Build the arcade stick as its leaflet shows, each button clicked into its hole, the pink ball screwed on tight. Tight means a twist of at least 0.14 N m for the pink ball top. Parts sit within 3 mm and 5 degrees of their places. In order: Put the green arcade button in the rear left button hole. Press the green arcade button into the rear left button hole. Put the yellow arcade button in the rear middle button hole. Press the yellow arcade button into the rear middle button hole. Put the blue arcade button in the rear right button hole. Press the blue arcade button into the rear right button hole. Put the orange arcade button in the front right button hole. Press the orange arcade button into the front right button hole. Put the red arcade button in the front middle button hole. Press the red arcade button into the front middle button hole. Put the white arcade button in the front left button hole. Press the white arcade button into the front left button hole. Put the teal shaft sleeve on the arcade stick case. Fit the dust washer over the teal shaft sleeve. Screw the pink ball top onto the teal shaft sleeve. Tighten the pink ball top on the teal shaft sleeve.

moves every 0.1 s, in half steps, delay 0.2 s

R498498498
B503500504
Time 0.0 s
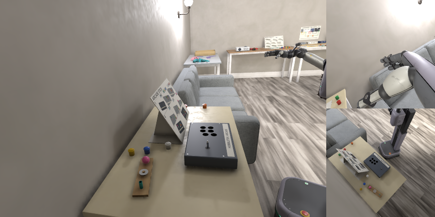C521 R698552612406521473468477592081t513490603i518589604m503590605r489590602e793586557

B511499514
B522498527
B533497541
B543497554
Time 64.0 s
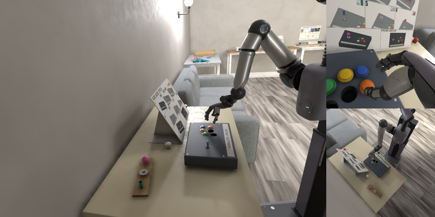C521 R554610486460588475456505589045t513511605i520568605m504569606r492534555e609503487

R482504642503522503500
R482506642503522503500
R482504642501522504500
R482506642503524506500
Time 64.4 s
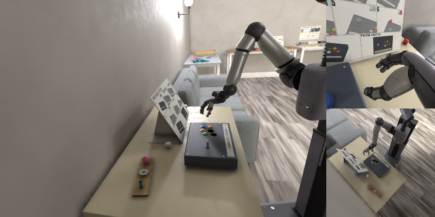C521 R551611508456588480465504594045t513511605i520568605m505568605r492534555e610506498

R482506642503524506500
R482504642504524504500
R482504642504522504500
R484504641503522503500
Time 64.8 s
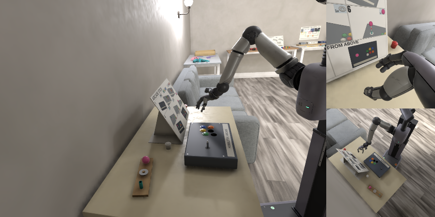C521 R547612531452586486477503597045t513511605i520568605m505568605r492534555e610510506

R481504641501522504500
R481504641501522504500
R481502641504522504500
R482504639504520504500
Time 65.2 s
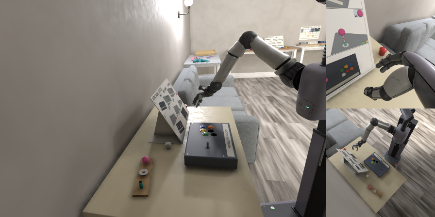C521 R544613553449586493488502599045t513511605i520568605m505568605r492534555e608517511

R481506635503518503500
R481512624503516503500
R480522595503512503500
R481530562503508503500
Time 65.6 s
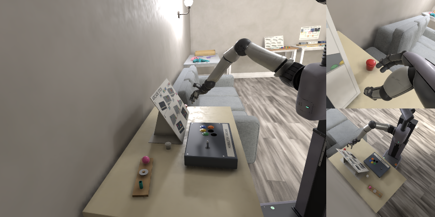C521 R541614575447585499499501600045t513511605i520568605m505568605r492534555e603527514

R487526534
hold
hold
R501500499
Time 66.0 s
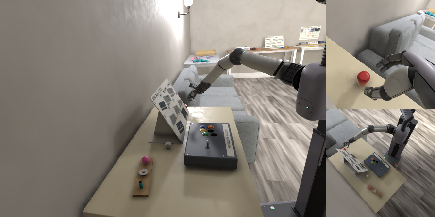C521 R539618586446584502503500600045t513511605i520568605m505568605r492534555e599536515

hold
hold
R493512504
R483528511
R473544512
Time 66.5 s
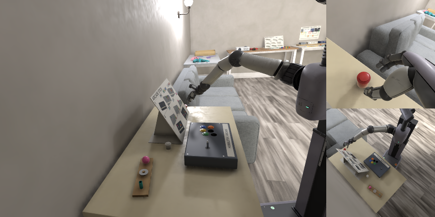C521 R538619586446584502504499600045t513511605i520568605m505568605r492534555e599537515

R467552509500502500500t500504500i500496500m500496500
R469548505t500505500i500495500m500495500
R473540498t500505500i500495500m500495500
R483526497499500501500t500504500i500495500m500495500
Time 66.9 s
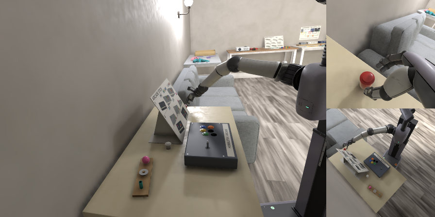C521 R534625588446584503504500600041t513512605i520566605m505566605r492534555e594549513

Rt500504500i500495500m500495500
Rt500504500i500495500m500495500
Rt500504500i500495500m500495500
Rt500505500i500495500m500495500
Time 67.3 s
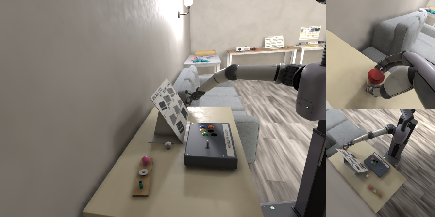C521 R531630588446584502504500600030t513518605i520559605m505560605r492534555e593555512

Rt499500500i500499500m500497500
Rt500506499i499498499m500498499
Rt501512497i499495498m500496498r500500498
Rt501517495i499493498m500494497
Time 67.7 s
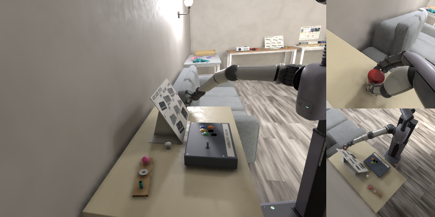C521 R531630588446584502504500600026t513518605i520557606m505557606r492534555e593555512

Rt501515496r500500497
Ri499493498m500493497
Rr500500498
Rr500500498
hold
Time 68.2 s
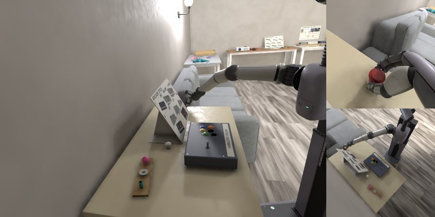C521 R531630588446584502504500600023t513521604i520556605m505557605r492534552e593555512

Rm500493498r500500498
hold
Rr500500498
hold
R503484497
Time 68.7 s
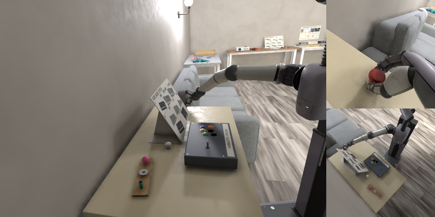C521 R531630588446584502504500600023t513521604i520556605m505557605r492534549e593555512

R504462496500498500500r500501499
R510436485501494499500
R518414461501490499500
R529412432501484499500
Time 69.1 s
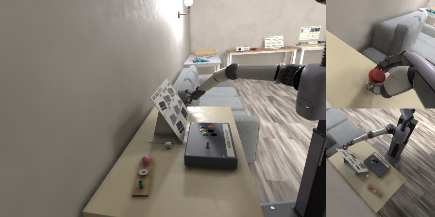C521 R532626588446584502503500600023t513521604i520556605m505557605r492534548e594551512

R539422401500480497500r500501499
R547440377500476497500
R549458362500474497500
R549470356500472497500
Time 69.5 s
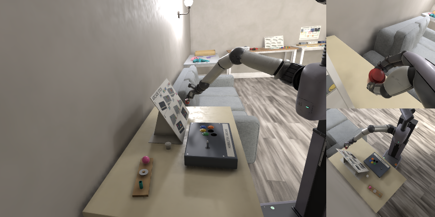C521 R537614576447585498495499600023t513521604i520556605m505557605r492535547e602528514

R549480353500470497500
R548486355500470497500
R545488354500470497500
R542490354500470497500
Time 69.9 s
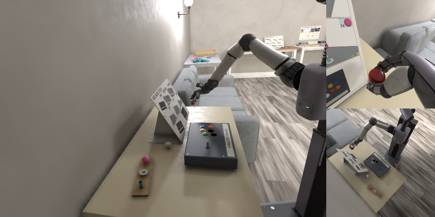C521 R544610554449586491480499598023t513521604i520556605m505557605r492536547e614515516

R535490353502470496500
R532490353502470496500
R525490351502470496500
R522490351500472497500
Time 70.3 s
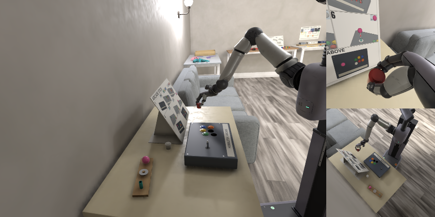C521 R550609531453587483465499594023t513521604i520556605m505557605r492536547e618509513

R517490351500472497500
R511490350500472497500
R507490349500472497500
R504492349500472497500
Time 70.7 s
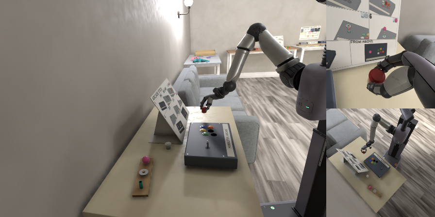C521 R553607508457587477451499587023t513521604i520556605m505557605r492536547e617504506

R501492349500474497500
R502500353500476497500
R501508357500478497500
R502522378500480497500
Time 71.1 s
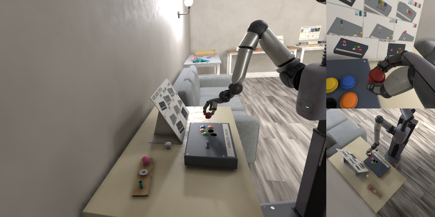C521 R553606485462588472440499580023t513521604i520556605m505557605r492536547e613502494

R502538411500486497500
R502540446499490499500
R501530475
hold
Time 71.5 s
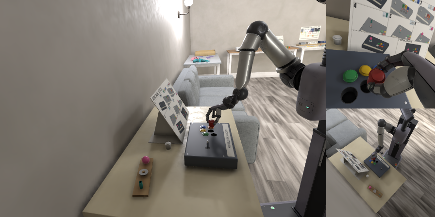C521 R553611469465589469433500574023t513521604i520556605m505557605r492536547e607505485

hold
hold
hold
Ri500494499m499492497r500501500
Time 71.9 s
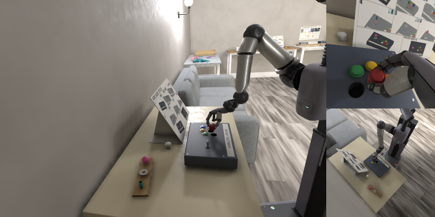C521 R553613468466588468432500574023t513521604i520556605m505557605r492536547e605507485

hold
hold
R499500499
hold
hold
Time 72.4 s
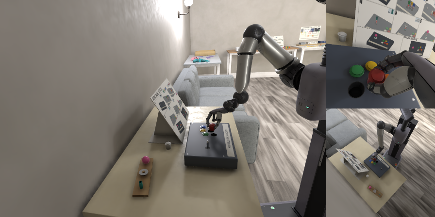C521 R553613468466588468432500574023t513521604i521556605m505557605r492537547e605507485

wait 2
R500502500499500501500
R498508504494500503500
R497510506
R496512507
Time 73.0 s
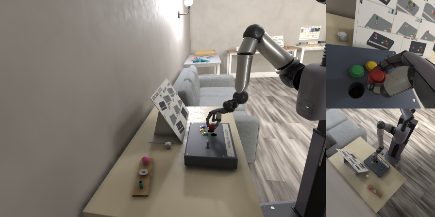C521 R553613468466588468432500574023t513521604i521556605m505557605r492537547e604507486

R497510506
R497510503
R499508501
R500508500
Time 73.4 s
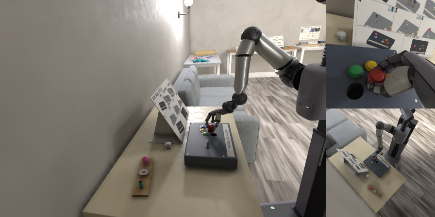C521 R552615470465587466432502574023t513521604i521556605m505557605r492537547e603509489

R501508499
R501506499
hold
hold
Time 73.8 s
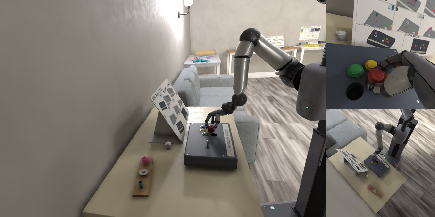C521 R552616470465587466432502574023t513521604i521556605m505557605r492537547e602511489

hold
R501500499t500511498i499496499m500495499
Rt500504500i500498500m500498500
Rt500499500i500501500m500501500
Rt500498500i500502500m500502500
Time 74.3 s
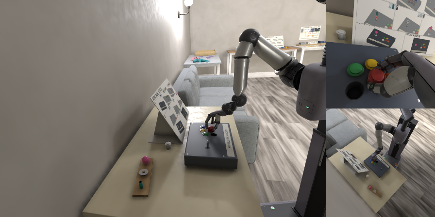C521 R552617470465587466432502574024t513520605i520556605m505557605r492537547e602511489

Rt500497500i500504500m500504500
Rt500497500i500504500m500505500
Rt500496500i500506500m500507500r500498504
Rt500498500m500506501r500498505
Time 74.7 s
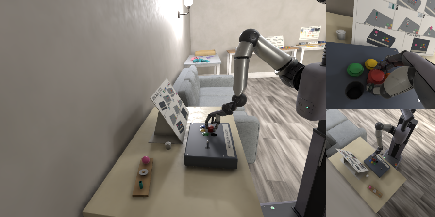C521 R552617470465587466432502574030t513517605i521560605m505560605r492537547e602511489

Rm500505501r500498506
Rm501504501r500499504
R500498497r500500503
R502486496i499500500r500500502
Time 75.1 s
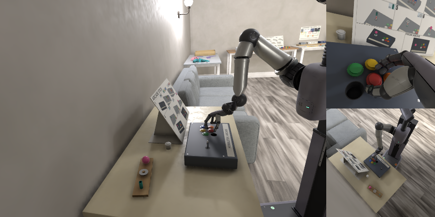C521 R552617470465587466432501574037t513514605i521564605m505565605r492534553e602511489

R503472492499498499500
R509468483496496498500m500499500
R517474474494494497500m500498500
R519490471494494497500
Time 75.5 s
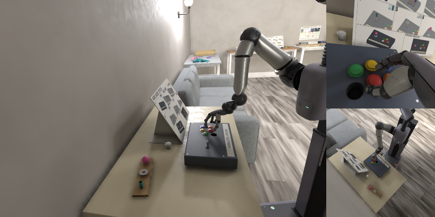C521 R553614469465587465432502573038t513514605i520564605m506567606r492534555e604508489

R518504472494496497500m500498500
R512514481
R508518488
R503520494
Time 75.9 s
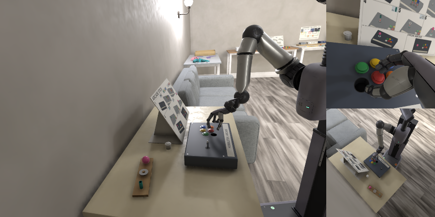C521 R555614465468586462430506571037t513514605i520564605m506564605r492534555e604508489

R503522497m499500500
hold
hold
Rm498501502
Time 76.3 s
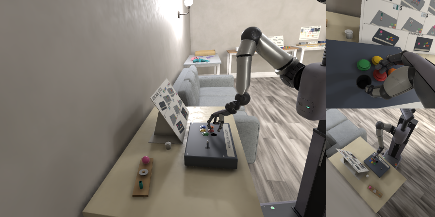C521 R555615465466586462430504571037t513514605i520564605m506564604r492534555e603510489

hold
Rm498501503
Rm497502503
R503512497
R501488499m497502504
R501462499
R500434500
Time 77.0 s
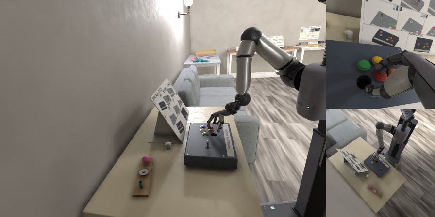C521 R555615465466586462430504571037t513514605i520564605m506564604r492534555e603509489

R499414499m499500500
R501412499m501499498
R503422497m502499498
R501448499
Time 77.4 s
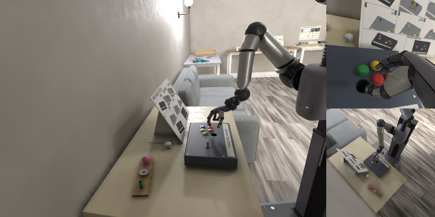C521 R555606465468586461430506571038t513514605i520564605m503565607r492534555e613500487

R500470497
hold
hold
hold
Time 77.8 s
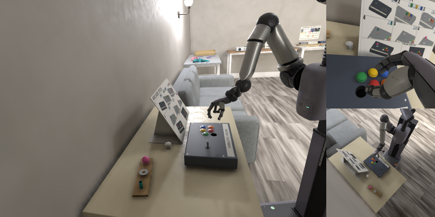C521 R555598465468586461430506571037t513514605i520564605m505564605r492534555e619496484

hold
B501502500
B504508500
B508518499
B513528498
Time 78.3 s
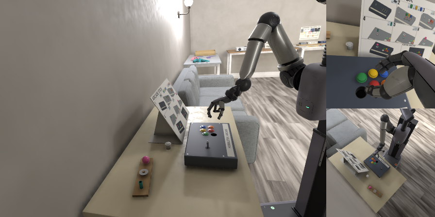C521 R555597464468586461430506571037t513514605i520564605m505564605r492534555e619496483

B517537498
B520545498
B523552497
R500500500 B526557497
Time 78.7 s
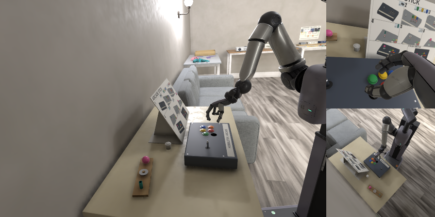C521 R550597452468586461430506571037t513514605i520564605m505564605r492534555e613496468

B528560497
B529563497
B529564497
B529564497
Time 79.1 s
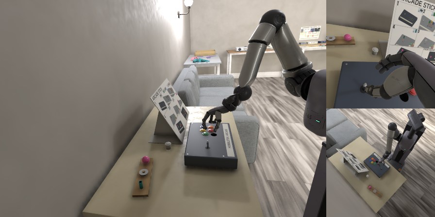C521 R540598429467586462431506572037t513514605i520564605m505564605r492534555e603496444

B528562497
B527559497
B525553497
B522547497
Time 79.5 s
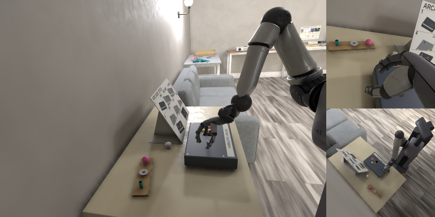C521 R529598403467586462432506573037t513514605i520564605m505564605r492534555e592496418

B518540498
B514531499
B510522499
B505512499
